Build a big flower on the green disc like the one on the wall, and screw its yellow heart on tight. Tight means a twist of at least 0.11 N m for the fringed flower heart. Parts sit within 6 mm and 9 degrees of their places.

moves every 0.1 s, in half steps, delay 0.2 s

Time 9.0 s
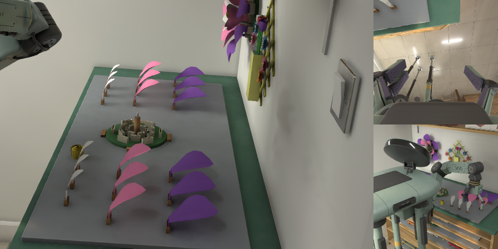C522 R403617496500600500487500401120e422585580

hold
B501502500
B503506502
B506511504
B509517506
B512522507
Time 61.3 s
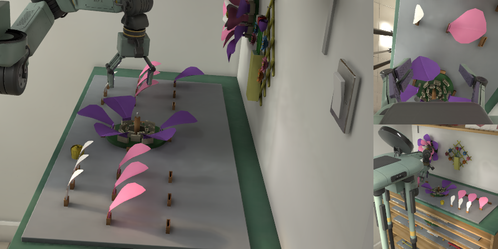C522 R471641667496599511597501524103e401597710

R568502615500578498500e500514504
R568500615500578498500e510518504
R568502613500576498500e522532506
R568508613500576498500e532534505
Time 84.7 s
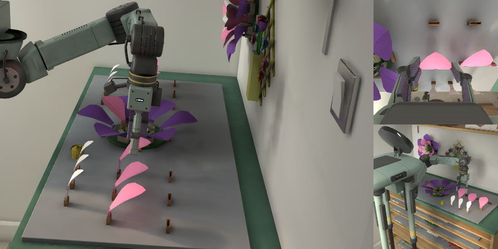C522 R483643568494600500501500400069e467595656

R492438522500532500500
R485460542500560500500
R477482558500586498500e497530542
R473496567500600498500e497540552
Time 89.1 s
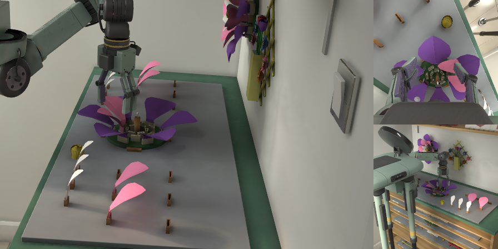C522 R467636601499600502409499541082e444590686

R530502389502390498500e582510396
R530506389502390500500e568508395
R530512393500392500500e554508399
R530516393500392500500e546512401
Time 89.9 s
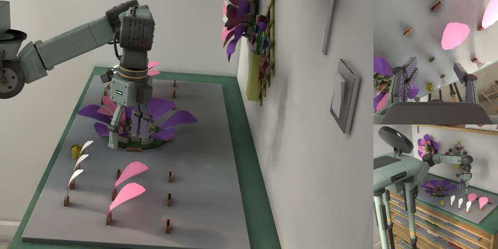C522 R479639558495600502453500412082e468592647

R515508452498452500500e507506460
R508504478498476500500e506512484
Re502506498
hold
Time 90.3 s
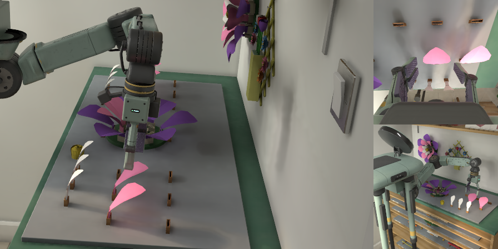C522 R483641543493600500500500400082e471593632

hold
hold
hold
R500518500500500498500
R500536502
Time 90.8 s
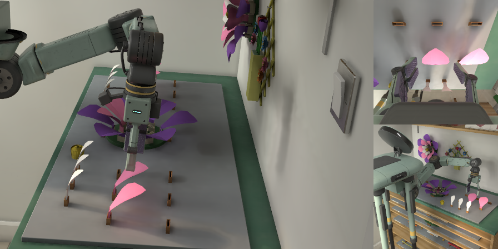C522 R484642543494600500501500400082e471594631

R500540502
R500528500500500500487
hold
R500502500
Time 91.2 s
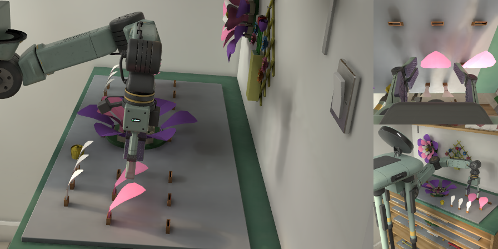C522 R484647543495600500501500400082e472596632

R500496500
hold
R500496500
R500496500
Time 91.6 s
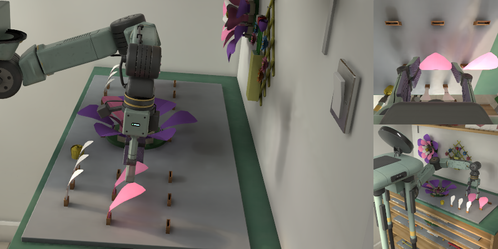C522 R483649543495600500501500400070e472597632

hold
R500498500
hold
hold
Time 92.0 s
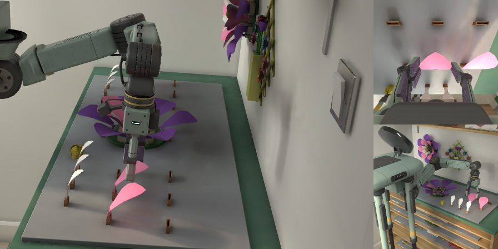C522 R483648543495600500501500400069e472597632

R500486500
R500468500
R500440500
R500422502e484462492
R500422514500508500500
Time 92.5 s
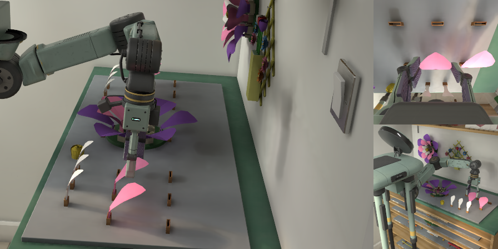C522 R483643543495600500501500400069e471595631

R497436530500520500500
R497464558500538498500
R496486582500556498500e497510568
R494498608500572498500e494522594
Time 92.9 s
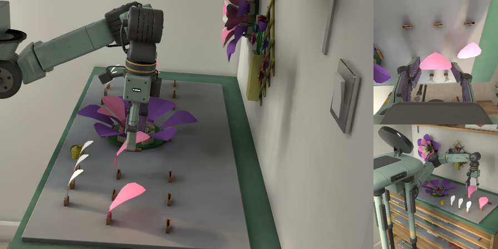C522 R483629546495600500494500400069e469590633

R494502620500582498500e490534604
R493502628500586498500e478534612
R493502628500586498500e460518615
R493502628500586498500e442504617
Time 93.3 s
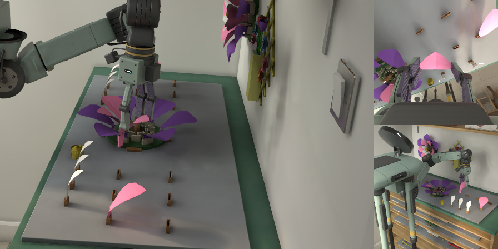C522 R482628567497600501447500415069e468594651

R493504626500586498500e430498613
R494514614500578500500e430504599
R494528594500564502500e438514581
R497544564500546502500e447508561
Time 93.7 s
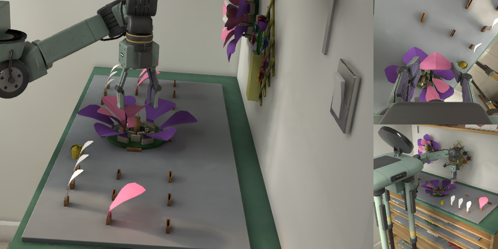C522 R481628597501600500405501469069e453597681

R497550538500528500500e463508539
R498540518e484510520
R500528506e498512508
R502514500e502504500
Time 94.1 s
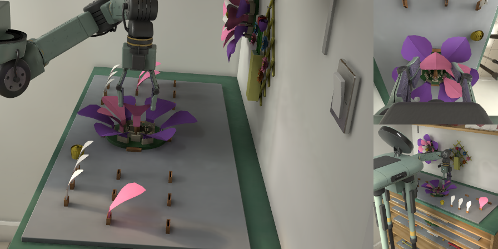C522 R480636609500600500400500497069e445599690

hold
hold
hold
R498502498500502502500
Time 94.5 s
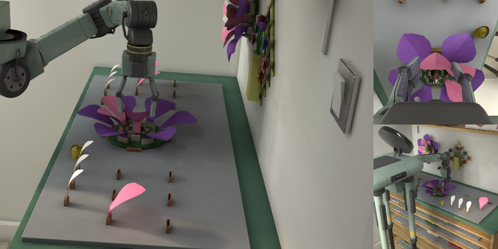C522 R480640610500600500400500498069e445600691

R496506498
R498512500
R500514500
R500518500
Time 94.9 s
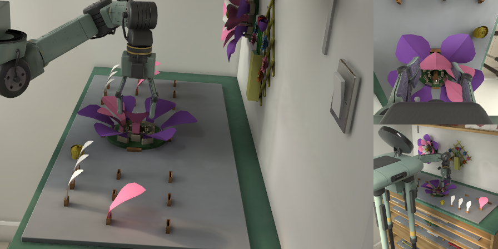C522 R479641610500600500400500499069e445601690

R500522500
R500520500
R500514500
hold
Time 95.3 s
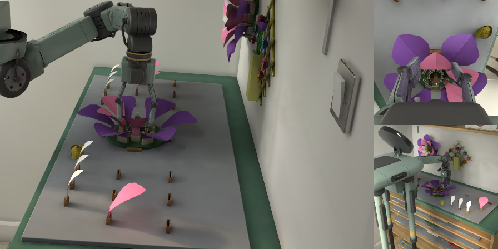C522 R479645610500600500400500499069e446603691

hold
hold
R500500500500500500504
hold
R500492500
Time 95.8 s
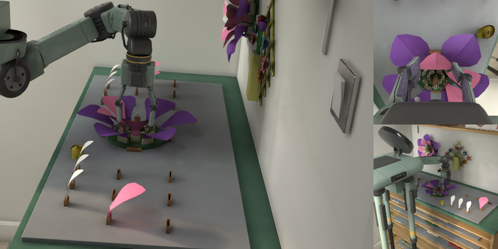C522 R479646610500600500400500499069e446604691

R500480500
R500470500e496478494
R500468500
R500474492500496500500
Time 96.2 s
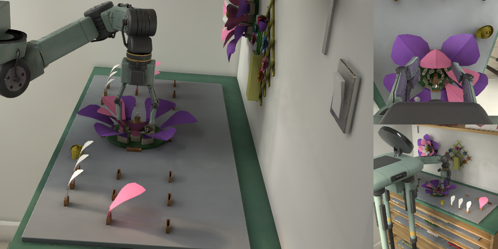C522 R479643610500600500400500499073e445602691

R500488478500490500500
R503496452502476500508
R506500420502460500500
R506500392502446500500
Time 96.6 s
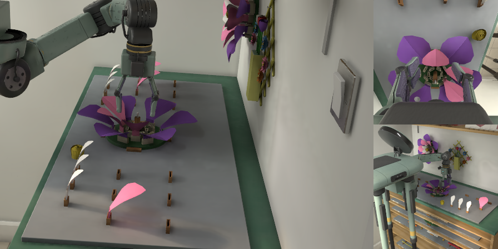C522 R479639607500600500400500494073e448597687

R507500370502436500500e566474393
R507500358502430500500e577498376
R507502352500428500500e567502369
R507502356500428500500e555510369
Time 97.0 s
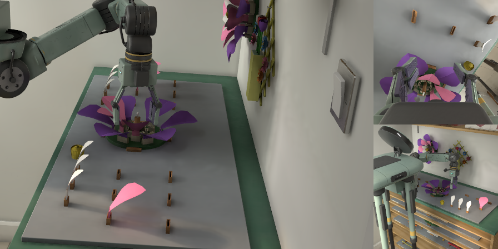C522 R481639583499600502411500454081e461592664

R507504356500428500500e541504365
R507508356500430502500e527504365
R507508354498428502500e519516362
R507510362498432500500
